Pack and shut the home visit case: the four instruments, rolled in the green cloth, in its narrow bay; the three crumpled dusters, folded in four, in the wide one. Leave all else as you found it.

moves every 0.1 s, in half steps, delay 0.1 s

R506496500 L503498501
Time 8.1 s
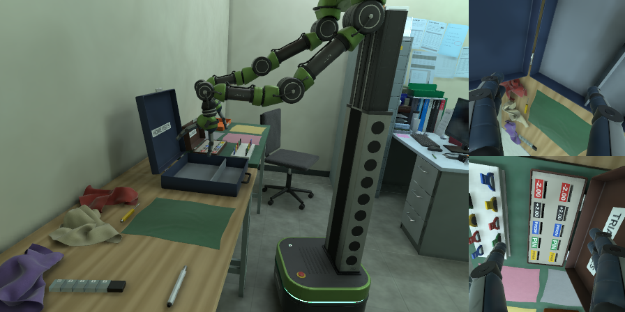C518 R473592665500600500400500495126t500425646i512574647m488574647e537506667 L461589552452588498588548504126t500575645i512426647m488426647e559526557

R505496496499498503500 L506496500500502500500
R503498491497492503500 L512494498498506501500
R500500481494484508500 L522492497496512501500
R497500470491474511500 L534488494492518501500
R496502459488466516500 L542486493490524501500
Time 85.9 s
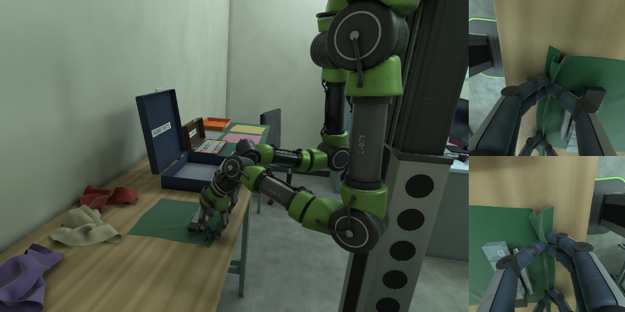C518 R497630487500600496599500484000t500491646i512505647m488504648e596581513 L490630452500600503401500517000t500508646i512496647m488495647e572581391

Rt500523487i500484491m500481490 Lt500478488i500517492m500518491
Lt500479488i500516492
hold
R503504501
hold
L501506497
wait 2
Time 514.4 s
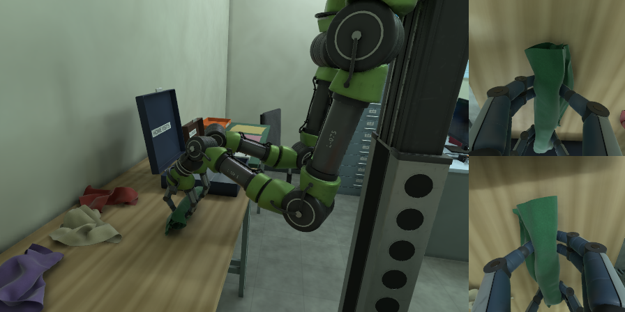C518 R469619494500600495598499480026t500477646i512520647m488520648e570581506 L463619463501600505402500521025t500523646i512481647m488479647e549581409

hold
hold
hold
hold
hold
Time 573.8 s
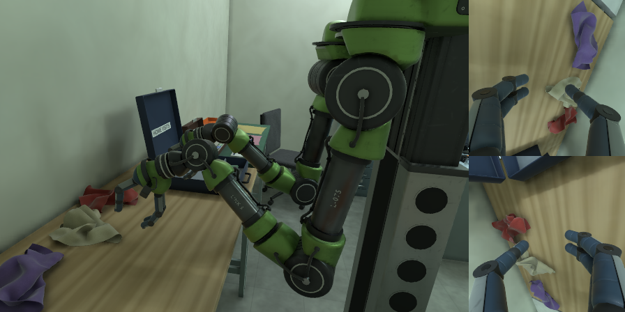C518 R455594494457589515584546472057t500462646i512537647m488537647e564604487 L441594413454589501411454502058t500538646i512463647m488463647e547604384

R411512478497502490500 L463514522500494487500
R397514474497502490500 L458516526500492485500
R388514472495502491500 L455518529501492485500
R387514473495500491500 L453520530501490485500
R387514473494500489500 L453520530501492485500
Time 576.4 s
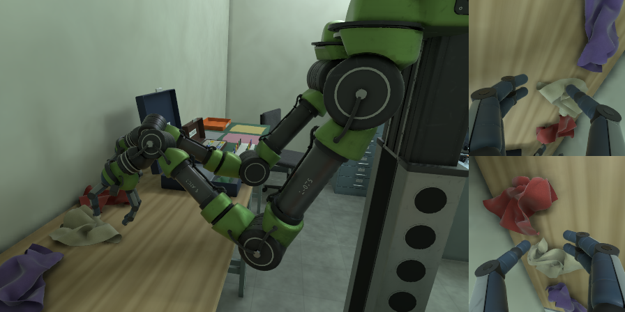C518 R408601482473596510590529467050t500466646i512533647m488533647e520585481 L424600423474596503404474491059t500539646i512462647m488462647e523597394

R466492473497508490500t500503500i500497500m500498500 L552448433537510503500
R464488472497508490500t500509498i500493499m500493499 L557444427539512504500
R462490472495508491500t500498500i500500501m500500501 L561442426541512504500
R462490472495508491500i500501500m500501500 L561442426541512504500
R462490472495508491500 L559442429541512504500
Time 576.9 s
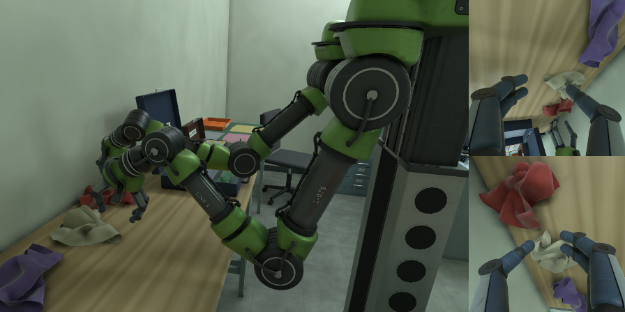C518 R400600477479597509590523462040t500471645i512529646m488529646e511576478 L434590410472591530404474491059t500539646i512462647m488462647e530600385

R464490474495508491500 L555446434539510504500
R469490476496508493500 L549452443535510504500
R477492482496506495500 L539462456526508502500
R486494488 L528472470517506501500
R492496496499502498500 L516484484
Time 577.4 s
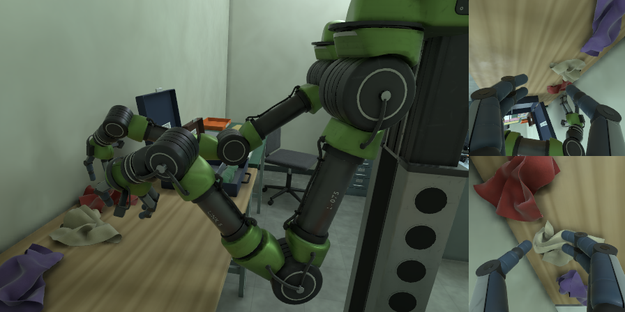C518 R394598471485599507589516456046t500468645i512531646m488531646e501565475 L444580398473581552404474491059t500539646i512462647m488462647e536602377

hold
L504498499502500499500
hold
hold
hold
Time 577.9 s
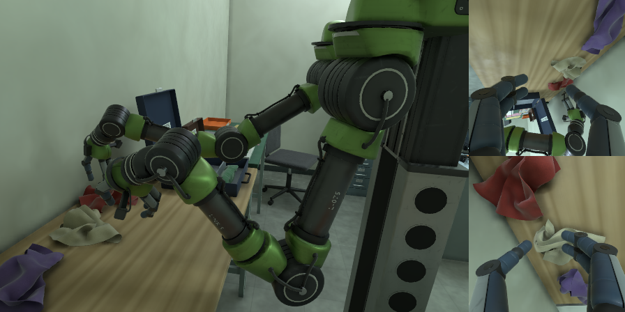C518 R393598471486599507588516456046t500468645i512531646m488531646e500563474 L445579396474579555404474491059t500539646i512462647m488462647e536602376

hold
hold
L503498503
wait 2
R503502503 L503504503
R503514503e498516501 L503516501e498518501
R503534503e498534501 L503534501e498536501
R503552501e498550501 L503552501e500552500
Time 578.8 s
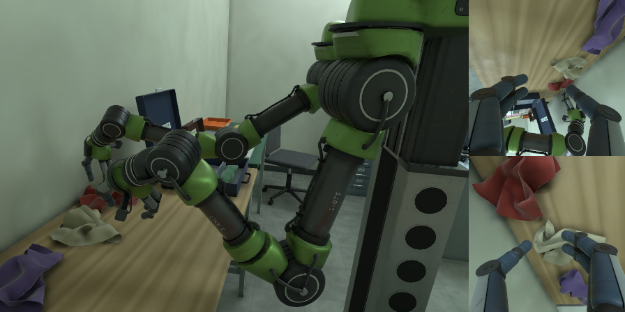C518 R393599471486599507588516456046t500468645i512531646m488531646e500563474 L445580397474579555404474491059t500539646i512462647m488462647e536602376

R503564501e498556501 L503564501e504558501
R502564499e500556500 L503566501e507558502
R503560501e498556501 L503560501e503558501
R503546501e496552501 L503546501e491554499
R503528501e496538501 Le487540498
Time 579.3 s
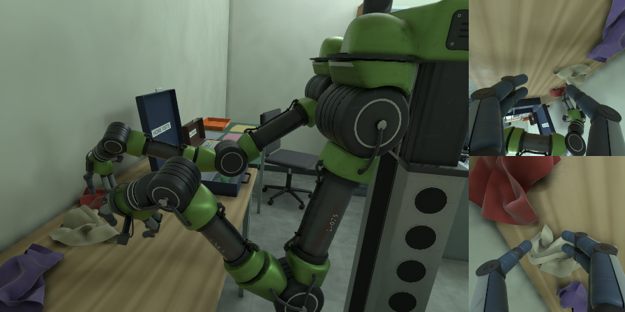C518 R393612471486599507588516456046t500468645i512531646m488531646e500575474 L445593397474579555404474491059t500539646i512462647m488462647e537614377

hold
hold
L503500501
hold
hold
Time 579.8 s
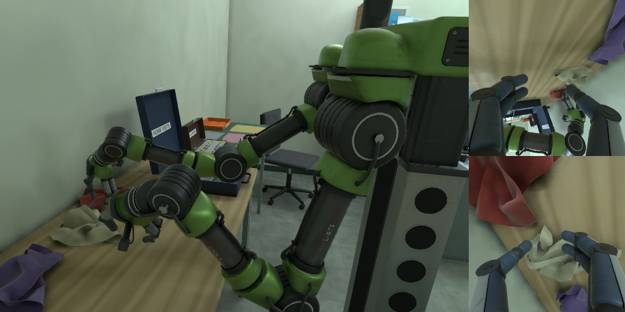C518 R393615471486599507588516456046t500468645i512531646m488531646e500580474 L445595397473579555404474491059t500539646i512462647m488462647e536619376

hold
R501506502t500504500i500495500m500495500
R499514503
R494530502t500504500
R492542501t500504500i500496500m500496500
R490548501t500500501i500500501m500500501
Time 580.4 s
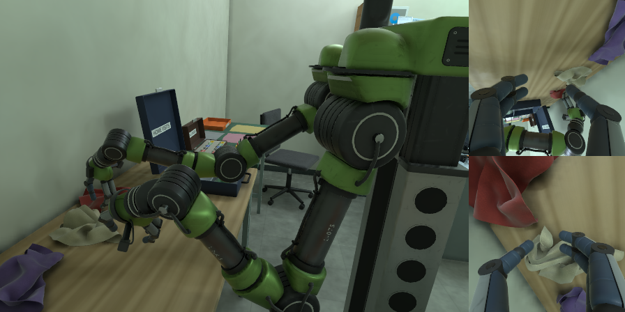C518 R392617471486599507588516456038t500471645i512526646m488527646e500579474 L445595397474579555404474491059t500539646i512462647m488462647e536619376

R490548501t500504499i500497499m500497499
R492540502t500503500i500498500m500498500
R494532502t500506499i500495499m500495499
R498522501t500501501i500499501m500499501
R498516501t500505499i500496499m500496499
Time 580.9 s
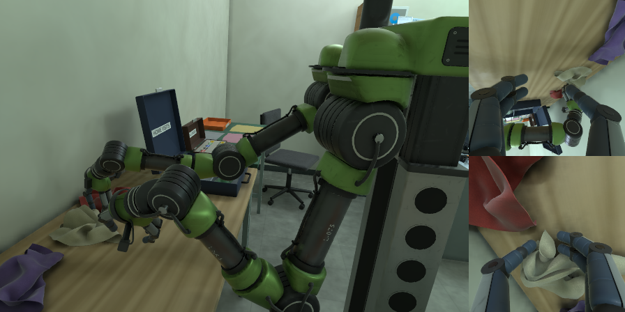C518 R390626471487599507588515456031t500476645i512523646m488524646e499578474 L445596397474579555404474491059t500539646i512462647m488462647e536619376

R500512500t500498501i500501501m500501501
R501508502i500501500m500501500
Rt500497501
Rt500499500
R503500501
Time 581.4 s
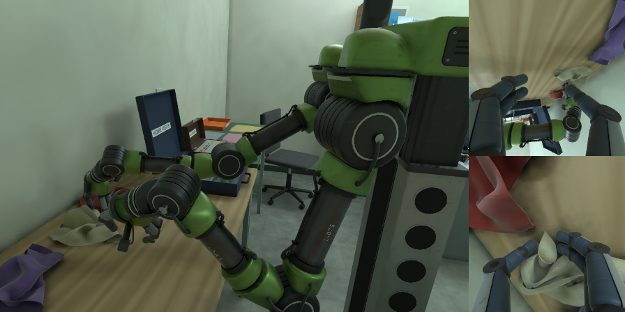C518 R389629471486599507588516456030t500476646i512523647m488523647e498577474 L445596397474579555404474491059t500539646i512462647m488462647e536619376

hold
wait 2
Rt500505500i500495500m500495500
hold
Rt500505500
Rt500505500i500495500m500495500
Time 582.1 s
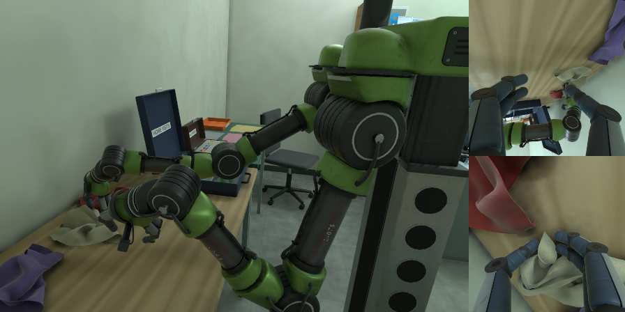C518 R389629471486599507588516456023t500479645i512520647m488520647e498577474 L445596397474579555404474491059t500539646i512462647m488462647e536619376

Rt500505500i500495500m500495500
Rt500505500i500495500m500495500
Rt500505500i500495500m500495500
Rt500505500i500495500m500495500
Rt500505500i500495500m500495500
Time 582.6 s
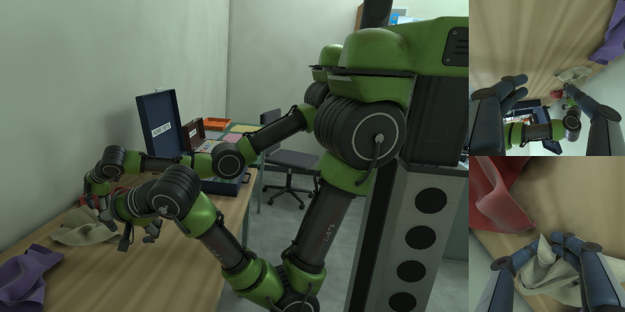C518 R389629471486599507588516456008t500487645i512512647m488513647e498577474 L445596397474579555404474491059t500539646i512462647m488462647e536619376

Rt500505500i500495500m500495500
Rt500505500i500495500m500495500
Rt500505500i500495500m500495500
Rt500505500i500495500m500495500
Rt500505500i500494500m500494500
